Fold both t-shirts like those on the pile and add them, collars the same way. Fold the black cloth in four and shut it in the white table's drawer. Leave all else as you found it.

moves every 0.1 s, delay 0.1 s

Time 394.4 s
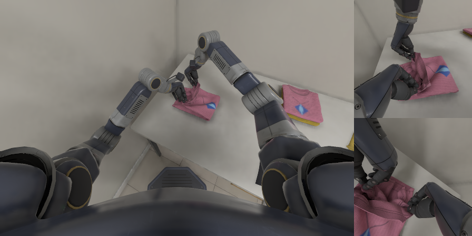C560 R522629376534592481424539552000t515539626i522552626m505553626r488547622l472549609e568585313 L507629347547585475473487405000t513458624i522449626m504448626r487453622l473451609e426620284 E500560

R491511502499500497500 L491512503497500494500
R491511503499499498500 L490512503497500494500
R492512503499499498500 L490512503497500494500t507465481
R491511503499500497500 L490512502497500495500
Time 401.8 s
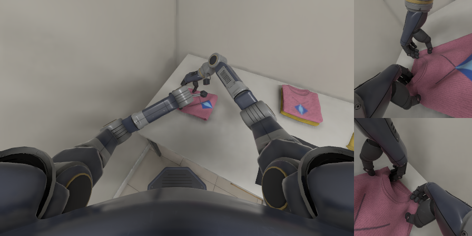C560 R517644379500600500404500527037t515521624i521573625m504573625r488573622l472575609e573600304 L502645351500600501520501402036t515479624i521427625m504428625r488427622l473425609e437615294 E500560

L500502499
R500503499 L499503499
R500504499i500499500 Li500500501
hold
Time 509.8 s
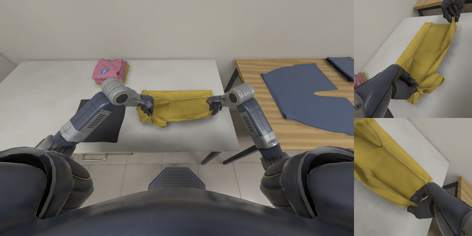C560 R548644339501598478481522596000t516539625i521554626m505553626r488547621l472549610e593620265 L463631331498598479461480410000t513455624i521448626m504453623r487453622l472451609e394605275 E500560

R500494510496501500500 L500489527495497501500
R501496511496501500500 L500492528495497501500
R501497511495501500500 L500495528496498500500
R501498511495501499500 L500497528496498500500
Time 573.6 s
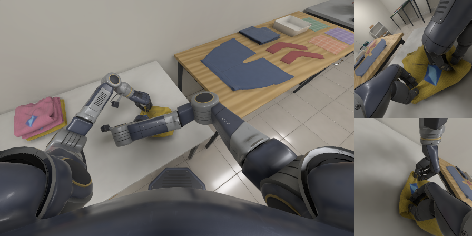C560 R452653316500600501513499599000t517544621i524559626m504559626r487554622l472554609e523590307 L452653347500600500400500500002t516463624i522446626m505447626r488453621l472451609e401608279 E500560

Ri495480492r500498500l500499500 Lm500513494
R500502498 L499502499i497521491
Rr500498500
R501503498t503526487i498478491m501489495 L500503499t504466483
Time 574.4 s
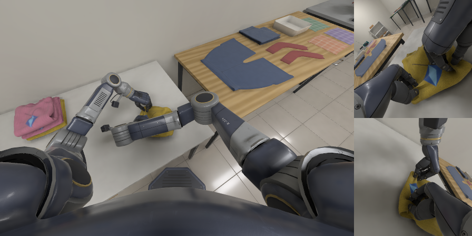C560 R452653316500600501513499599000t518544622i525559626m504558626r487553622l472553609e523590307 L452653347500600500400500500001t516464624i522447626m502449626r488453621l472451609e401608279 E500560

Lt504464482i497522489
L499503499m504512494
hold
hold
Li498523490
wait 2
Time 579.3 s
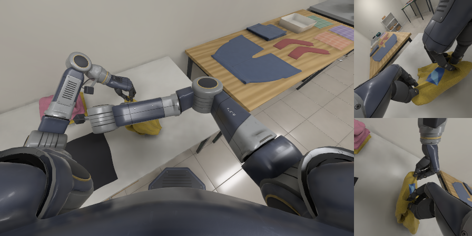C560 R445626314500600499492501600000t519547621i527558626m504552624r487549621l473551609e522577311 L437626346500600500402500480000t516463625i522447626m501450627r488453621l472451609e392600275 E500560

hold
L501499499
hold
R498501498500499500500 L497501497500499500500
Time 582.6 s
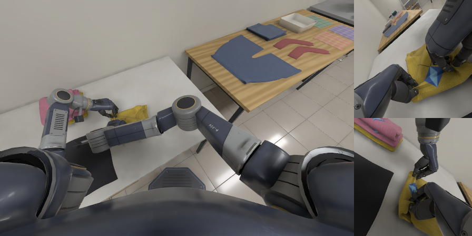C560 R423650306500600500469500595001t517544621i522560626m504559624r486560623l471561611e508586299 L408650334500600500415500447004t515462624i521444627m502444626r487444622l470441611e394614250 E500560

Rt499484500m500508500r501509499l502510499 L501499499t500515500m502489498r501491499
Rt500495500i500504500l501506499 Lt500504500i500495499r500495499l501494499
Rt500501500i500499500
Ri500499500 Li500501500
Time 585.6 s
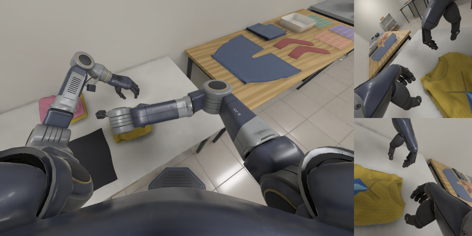C560 R461630317500600500515500599044t515518624i521576625m504576625r487577622l472579609e532582312 L435630354500600500401500484044t515483625i521424625m504423625r487423621l472421609e394598281 E500560

hold
hold
hold
R497504499500502500500t500498500i500502500m500502500r500502500l500502500 L503504495500504500500t500503500i500496500m500497500r500496500l500496500
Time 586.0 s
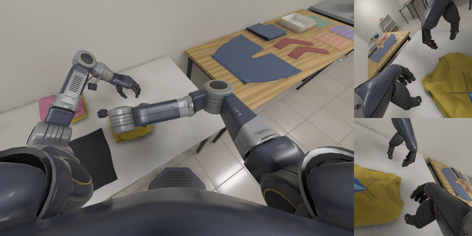C560 R462630317501600500515500599044t515518624i521576625m504576625r487577622l472579609e532582313 L435630354500600500401500485044t515483625i521424625m504423625r487423621l472421609e395598281 E500560

R492509499500504501500 L504509490500509500500t500504500m500496500
R489510499500504501500 L505511488500511500500
R490510499500504500500 L505511488500511500500
R490510499500504500500 L505511488500511500500
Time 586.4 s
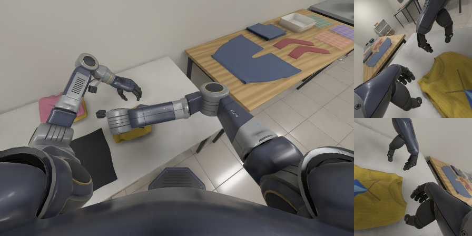C560 R458634317500600500520500598047t515516624i521578625m504578625r487579622l472581609e528584311 L436634351500600500400500495051t515486625i521421625m504420625r487420621l472418609e395600281 E500560

R490510499500504501500 L505511489500510500500
R490510499501504501500 L505511489500510500500e501500501
R491510499501504500500 L504511489500510500500
R494510499500503500500 L503510492500507500500
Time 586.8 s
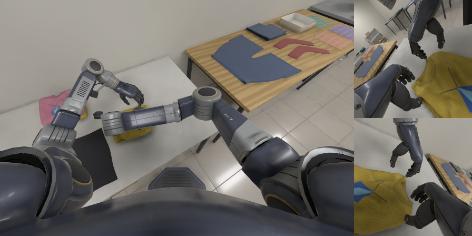C560 R453639317500600500526500597048t515516624i521578625m504578625r487579622l472581609e523586308 L438639346500600500401500512051t515487625i521420625m504419625r487420621l472418609e396601280 E500560

R496511499 L503511495
R498512499500501501500 L502511497500501501500
R499511499 L502510497500501501500
R499509499 L502508498
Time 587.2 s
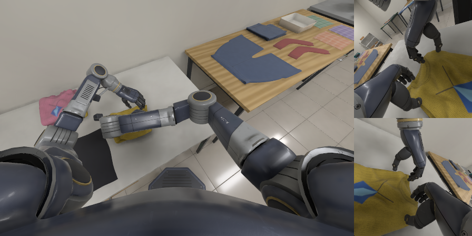C560 R451645317500600500529500596048t515516624i521578625m504578625r487579622l472581609e520589305 L439645344500600500402500519051t515487625i521420625m504419625r487420621l472418609e397603279 E500560

R500508499e497500499 L501507499
R501507499 L500506499
R501506500 L501506499
R501506499 L501506499
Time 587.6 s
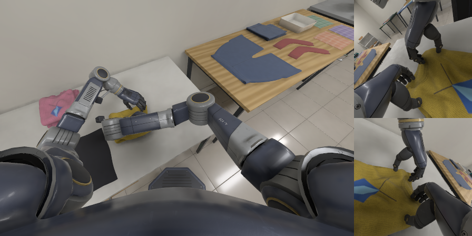C560 R450648317499600500529500596048t515516624i521578625m504578625r487579622l472581609e520589305 L439648344500600500402500519051t515487625i521420625m504419625r487420621l472418609e398604279 E500560

R501506499 L501506499
R501507499 L501506499
R501506499 L501506499
R501504499
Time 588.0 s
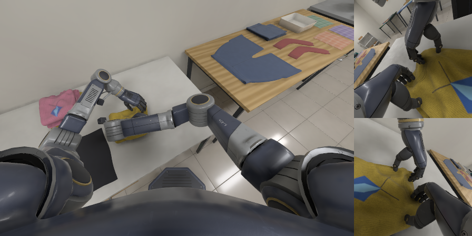C560 R450651318499600500529500596048t515516624i521578625m504578625r487579622l472581609e520591304 L439651344500600500402500519051t515487625i521420625m504419625r487420621l472418609e398605279 E500560

hold
hold
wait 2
R501500499 L501500499
R501502499i500501500 L501502499
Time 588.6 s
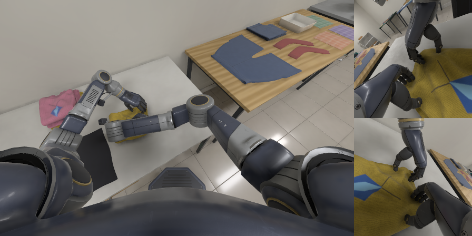C560 R450652318499600500529500596048t515516624i521578625m504578625r487579622l472581609e520591304 L439652344500600500402500519052t515487625i521420625m504419625r487420621l472418609e398606279 E500560

L501503499
R501502499 L501503499
R501502499 L501503499
R501503499
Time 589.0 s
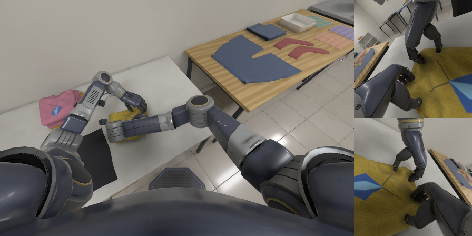C560 R451653318499600500529500596048t515516624i521578625m504578625r487579622l472581609e520591304 L439653344500600500402500519052t515487625i521420625m504419625r487420621l472418609e399606279 E500560

L501502499t500500499
R501502499m500500501 L500503499
R501503500i500500501 L500503499
Rt501499501 L501503499i500499500
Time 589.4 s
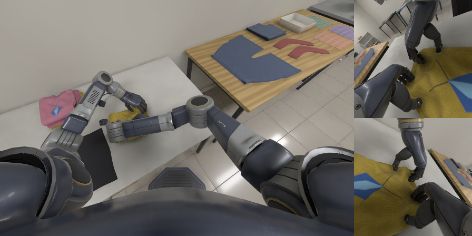C560 R450653318499600500529500596048t515516624i521579625m504578625r487579622l472581609e519592304 L439654344499600501402499519052t515487624i521420625m504419625r487420621l472418609e399606279 E500560

R501503499 Lm500500501
Rt501499500 Lt500499501i501499500
Rm501501501
hold
Ri500501500m500502501
Rt500505500i500493499m500495500r500494500l500495500 Lt500495500i500505500m500505500r500505500l501504500
R500503500i500494499
Ri500494500m500495500r500494500l500495500 Li500505500m500505500r500505500l500504500
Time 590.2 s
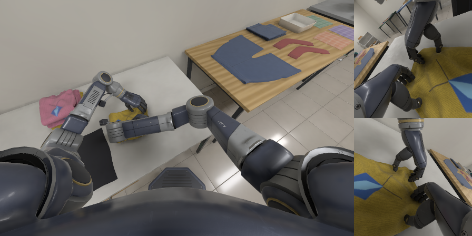C560 R450654318499600501529500596047t515516624i521577626m504577625r487578622l472580609e519592304 L439654344499600501402499519051t515487624i521420625m504420626r487420621l472418609e399606279 E500560

R500504498499500500500t500504500i500495500m500495500r500494500l500495500 Lt500495500i500505500m500505500r500505500l500504500
Rt500504500i500495500r500494500l500495500 Li500505500m500505500r500505500l500504500
Rt500505500i500494500m500496501r500494500l500495500 Lt500499500i499505500m500505500r500505500l500504500
R501504498t500505500i500494500m500496501r500494499l500495500 L501504499i499505500m500506500r500505500l500504500
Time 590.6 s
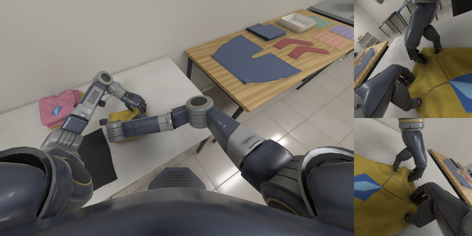C560 R450654318500600501529499596037t515520625i521572626m504571625r487569622l472572609e519592304 L439654344499600501402499519045t515486624i522426625m504426626r487427621l473424609e399606279 E500560

Rt500506500i500494500m500496501r500494499l500495500 Li500505500m500506500r500505500l500504500
Rt500506500i500492500m500495500r500494500l500495500 L500503499t500499500i500506500m500506500r500505500l500505500
R501505497t500507500i500492500m500495500r500495500l500495500 Li500506500m500506500r500505500l500505500
Rt500507500i500491499m500495500r500495500l500495500 L500504499i500507499m500506499r500505500l500505500
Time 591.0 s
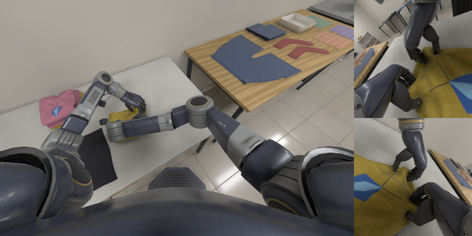C560 R450654319500600501529499596029t515524625i521568626m504568625r487563622l472566609e519592304 L439654344499600501402499519041t515487624i521431626m504432626r487433621l472429609e399606279 E500560

Rt500507500i500496499m500495500r500494500l500495500 Li500507499m500506499r500505500l500505500
Rt500508499m500495500r500494500l501495500 Li500507499m500506499r500505500l500505500
Rt500509499m500499500r500494499l501495500 Li500506500m500505500r500505500l500506500
R501506497t500506499i499495499r500500499l500499500 Li500506500m500505500r500505500l500506500
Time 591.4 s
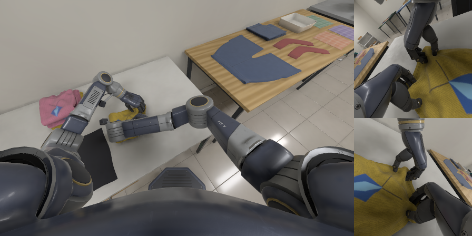C560 R450654319500600501529499596022t515528626i522565626m504565626r487557622l472560609e519592304 L439654344499600501402499519035t515488624i521436626m504438625r487439622l472436609e399606279 E500560

Rt501517495i499489497m500496499 Li499507499m500505500r500505500l500506500
R501505497t503529488i499482494m500491497r501501500 L499505500i499508499m500506500r500505500l500506500
Rt504536483i499478492m500489496 Li500508499m499506499r500506500l500506500
Rt504530485 L499504500i500503499m499506499r500506500l501506500
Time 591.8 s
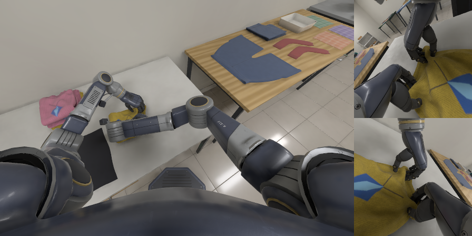C560 R450654319500600501529499596011t515537623i521562626m504564625r487557622l472559609e519592304 L439654344499600501402499519031t515488624i521440626m505442626r487445622l472443609e399606279 E500560

R501506497 Lm500506499r500506500l501506500
Rl500499500 L499505500m500505500
Ri498480492m500490497r500498500 Lm500506500
Lt500492500m500502499r501499499l500499500
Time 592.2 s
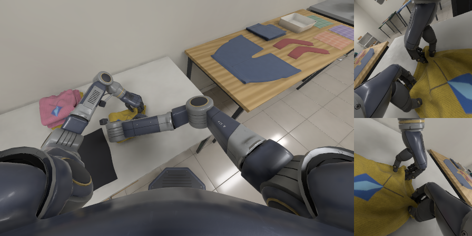C560 R450654319500600501529499596008t515540623i522562626m504563624r488557622l472559609e519592304 L439654344499600501402499519028t515488624i521441626m504448626r487452622l473450610e399606279 E500560

R500505497i498479492 Lt501478497i499509497m501504497r501499499
Lt503464492i499516494m501508495r501500500l500499500
R501506497t504529485 Lt504458487i499520492m501511495r500501500l500501500
R501505497l500499500 L500504499i499516493m501511495
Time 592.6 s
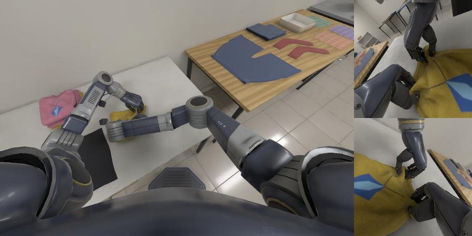C560 R450654319500600501529499596008t515539623i522561626m504562625r487557622l472558609e519592304 L439654344499600501402499519005t516470622i521450623m504450624r488452622l473450610e399606279 E500560

L500504499t503471489i497516494m501512495
Rr500498499 Lm501512495r500501500
R501505498 L500504498t503470488i498518493
Lt503468487i498519492
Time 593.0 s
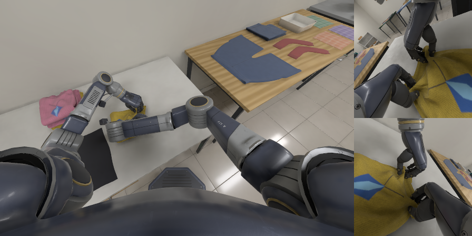C560 R450654319500600501529499596008t515539623i522561626m504562625r487557622l472557609e519592304 L439654344500600501402499519003t516469623i520451625m505452625r488452622l473451610e399606279 E500560

R500505498 L500505499i498520491
R500505499 L500505499t504466486i498520490
L500505498t504465485
Rm501490497
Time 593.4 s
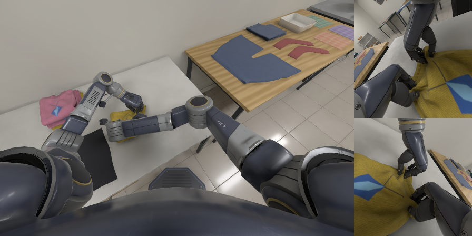C560 R450654319500600501529499596008t515539623i522561626m504562625r487556622l472557609e519592304 L439654344500600501402499519002t516470624i521453625m503452625r488453622l473451610e399607279 E500560

R501504499
L500505498
R500505499t504530485
hold
Ri497479492 L500505498
Rr500498500
hold
